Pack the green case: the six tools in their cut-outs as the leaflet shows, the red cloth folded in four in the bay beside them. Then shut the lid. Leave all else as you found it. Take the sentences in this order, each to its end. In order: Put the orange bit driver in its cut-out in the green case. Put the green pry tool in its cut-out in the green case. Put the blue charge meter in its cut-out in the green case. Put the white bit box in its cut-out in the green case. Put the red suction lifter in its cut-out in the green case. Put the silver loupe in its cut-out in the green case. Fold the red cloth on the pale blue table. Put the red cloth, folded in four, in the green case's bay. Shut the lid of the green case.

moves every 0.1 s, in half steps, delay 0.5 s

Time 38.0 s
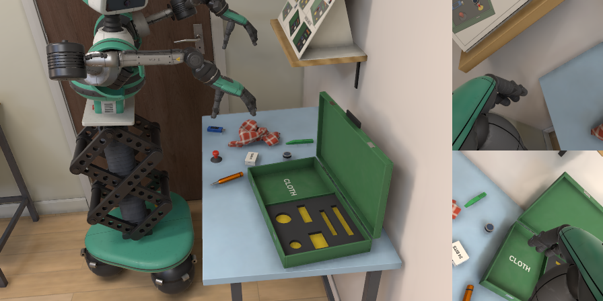C533 R493648534501600500598499519096t515488623i521606624m504606625r487607622l472604602e388591507 L502629631500600500402500482096t515512623i521394624m504394625r487393622l472396602e445608702

hold
E510506
E535520
E569540
E601559
E620570
E622571
E605561
E573543
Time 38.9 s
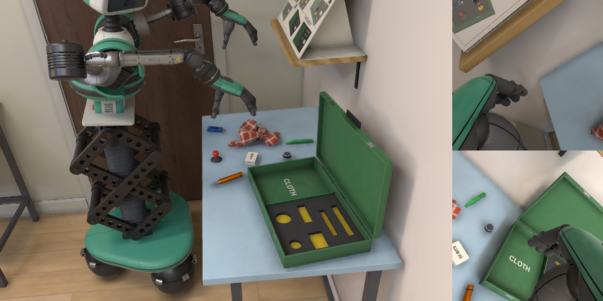C533 R493648534501600500598499519096t515488623i521606624m504606625r487607622l472604602e388591507 L502629631500600500402500482096t515512623i521394624m504394625r487393622l472396602e445608702

hold
hold
hold
hold
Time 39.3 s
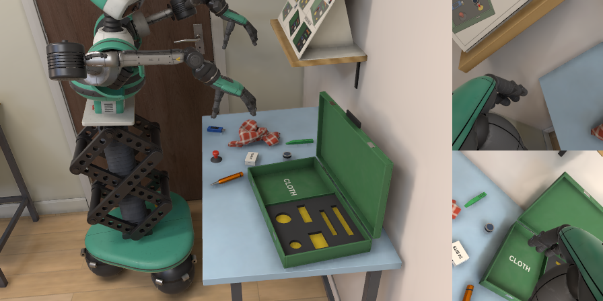C533 R493648533501600500598499519096t515488623i521606624m504606625r487607622l472604602e388591507 L502629631500600500402500482096t515512623i521394624m504394625r487393622l472396602e445608702

hold
hold
hold
B500498499
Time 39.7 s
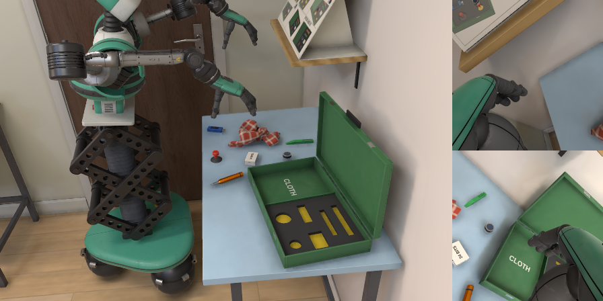C533 R493648534501600500598499519096t515488623i521606624m504606625r487607622l472604602e388591507 L502629631500600500402500482096t515512623i521394624m504394625r487393622l472396602e445608702

B500492497
B499483495
R500502494 B499474493
B498466490
B498460488
B497455487
B497451486
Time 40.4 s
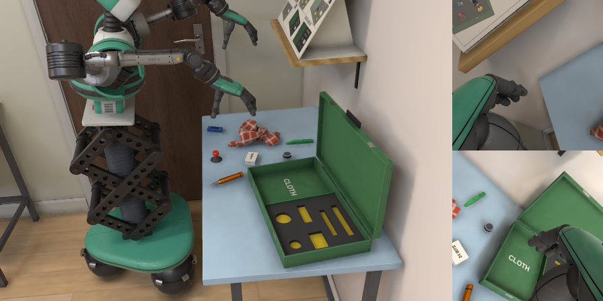C533 R493648533501600499598499518096t515488623i521606624m504606625r487607622l472604602e387591506 L502629630500600500401500483096t515512623i521394624m504394625r487393622l472396602e446608700

B497448485
B497447484
B497448484
B497450485
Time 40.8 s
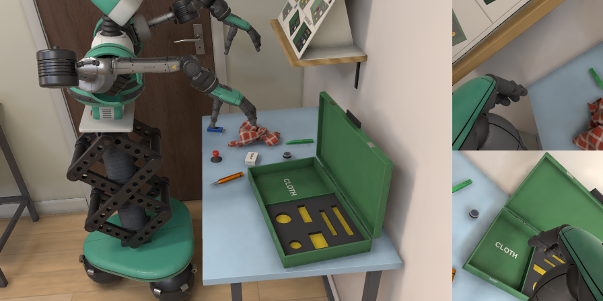C533 R492648515501600500599500515096t515488623i521606624m504606625r487607622l472604602e386591492 L504630612500600500401500486096t515512623i521394624m504394625r487393622l472396602e450608685

B498453486
L498498504 B498458487
B498464489
B498470491
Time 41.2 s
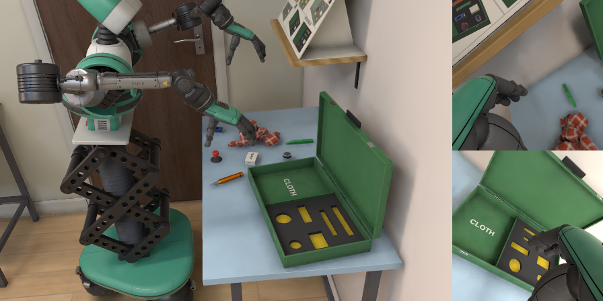C533 R489648488501600500599499511096t515488623i521606624m504606625r487607622l472604602e382591469 L506630585500600500401500490096t515512623i521394624m504394625r487393622l472396602e455608659

B499478494
B500487496
B500495498
hold
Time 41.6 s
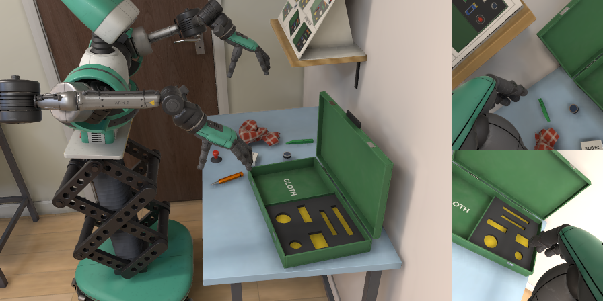C533 R486648463501600500600499507096t515488623i521606624m504606625r487607622l472604602e378591449 L507629558500600500400500494096t515512623i521394624m504394625r487393622l472396602e459608636

hold
hold
hold
hold
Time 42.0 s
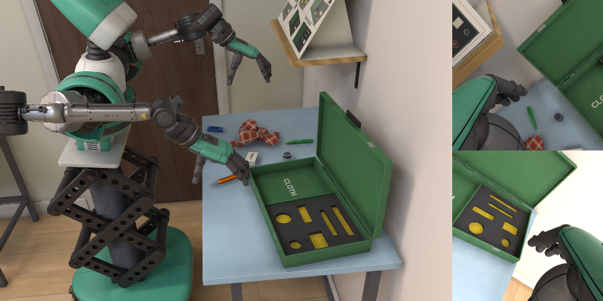C533 R484648450501600500600499505096t515488623i521606624m504606625r487607622l472604602e376591439 L506629545500600501400500496096t515512623i521394624m504394625r487393622l472396602e460608624

hold
hold
hold
hold
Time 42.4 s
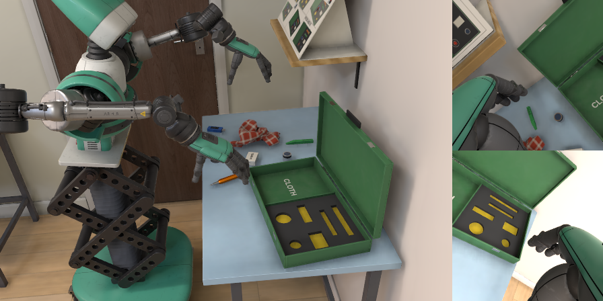C533 R484648451501600500600499505096t515488623i521606624m504606625r487607622l472604602e376591439 L506629546500600500400500496096t515512623i521394624m504394625r487393622l472396602e460608624

Ri501500500r500489501l500498501
Ri502500500m501500500r500458494l502476507
Rm502500500r502436467l506446496
Ri502500500m502500500r503448447l507438468
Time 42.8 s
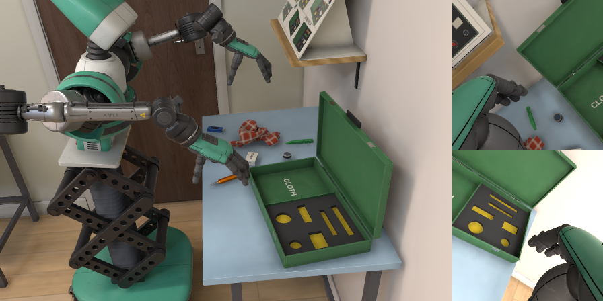C533 R484648450501600500600500505096t515488623i521606624m504606625r487607622l472604602e376591439 L506629546500600500400500496096t515512623i521394624m504394625r487393622l472396602e460608624

Rr502477454l504461454
Rr501497475l502488462
Rr500500493
Rr500500498
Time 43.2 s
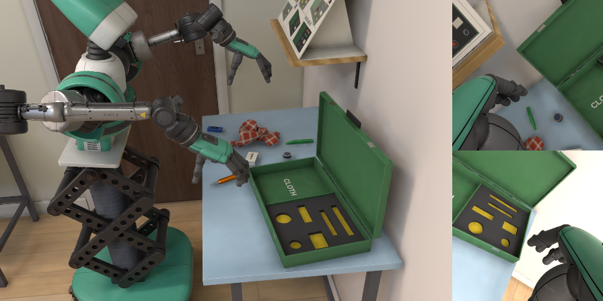C533 R484648450501600500600499505096t515488623i522605624m504606625r487579621l473590608e376591439 L506629546500600500400500496096t515512623i521394624m504394625r487393622l472396602e460608624

Rr500500498l500500498
Li501500500r500511501l500502501
Li502500500m501500500r500542494l502524507
Lm502500500r502564467l506554496
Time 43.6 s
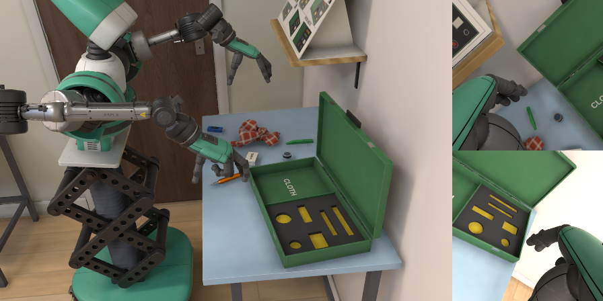C533 R484648450501600500600499505096t515488623i524605624m506606625r490541568l478539563e376591439 L506629546500600500400500496096t515512623i521394624m504394625r487393622l472396602e460608624

Li502500500r503552448l507562468
Lr502523454l504539454
Lr501504475l502512462
hold
Lr500501497
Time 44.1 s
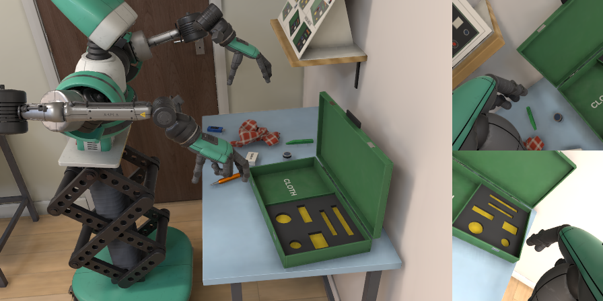C533 R484648450501600500600499505096t515488623i524605624m506606625r490540566l478539560e376591439 L506629546500600500400500496096t515512623i522395624m504394625r487408622l472402605e460608624

Re499516492 Lr500500498l500500498
Re499540482
Re498556476
Re502558476
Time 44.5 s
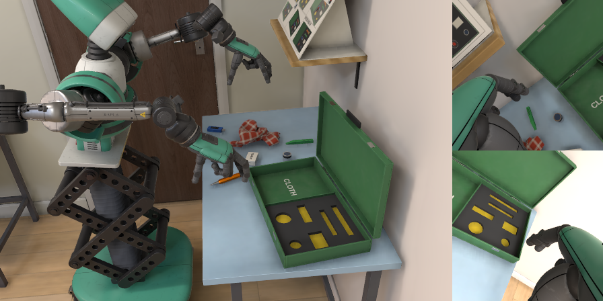C533 R484648450501600500600499505096t515488623i524605624m506606625r490540566l478539560e376591439 L506629546500600500400500496096t515512623i524395624m506394625r490459570l478461565e460608624

R500500500e504554480
Re505552484
Re505552486
Re507550487
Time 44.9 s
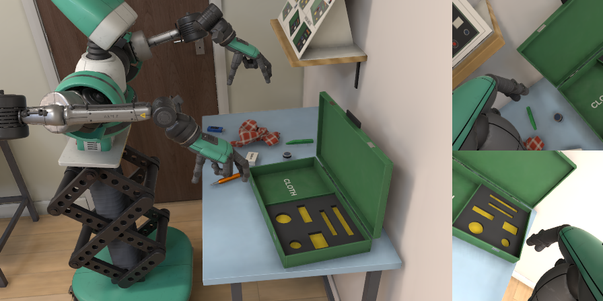C533 R484648451501600500600499505096t515488623i524605624m506606625r490540566l478539560e376594437 L506629546500600500400500496096t515512623i524395624m506394625r490460566l478461560e460608624

Re511540491
R498500500e509538493
R498500500e506540494
Re510536495
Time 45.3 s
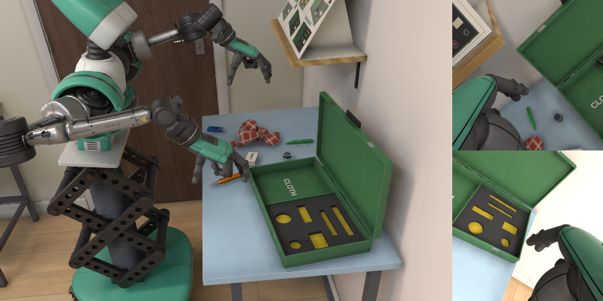C533 R484648450501600500600499505096t515488623i524605624m506606625r490540566l478539560e376606433 L506630546500600500400500496096t515512623i524395624m506394625r490460566l478461560e460608624

Re512530497
Re512532497
R500500502e512532497
Re510530497
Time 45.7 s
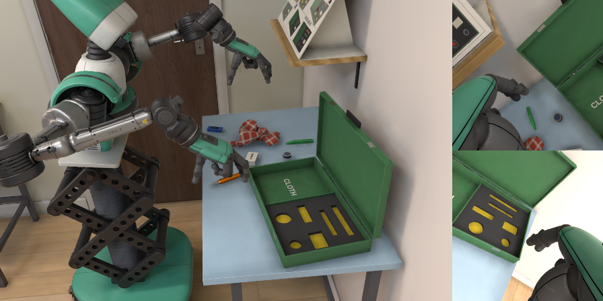C533 R484648450501600499600499504096t515488623i524605624m506606625r490540566l478539560e378616431 L506630546500600500400500496096t515512623i524395624m506394625r490460566l478461560e460608624

Re512530499 Le500502500
R500500500502498500500e512530499 Le500502500
Re514528499
Re514528503
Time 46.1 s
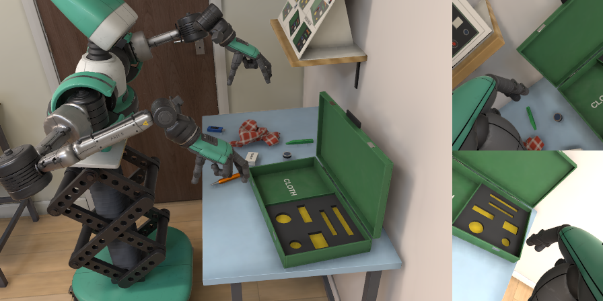C533 R484648450501600499600499504096t515488623i524605624m506606625r490540566l478539560e380623430 L506630546500600500400500496096t515512623i524395624m506394625r490460566l478461560e460608624

R500500502e518532503
R500500504500502500500t500504501i500493501m500496500e516526503 L498500502t500496501i500507501m500504500
R499508512500508500500t500509501i500488501m500491500e506516502 L495506512t500491501i500512501m500509500
R500510526500516500500t500511501i500486501m500488500 L492510525500502498500t500489501i500514501m500512500
